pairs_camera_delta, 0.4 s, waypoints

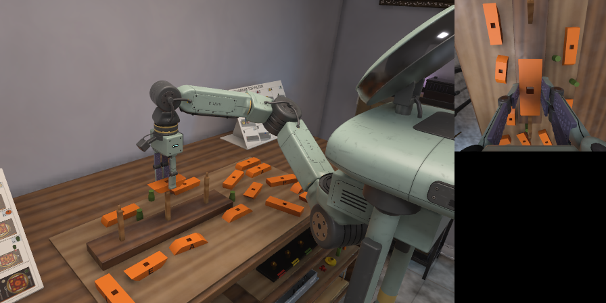R -173 80 958, -6 91 41, -68 -34 65, 37. Base. Camera 654, 6 -91 -41

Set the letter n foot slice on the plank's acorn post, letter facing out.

position x=-3 y=+44 z=+20 grip=-9
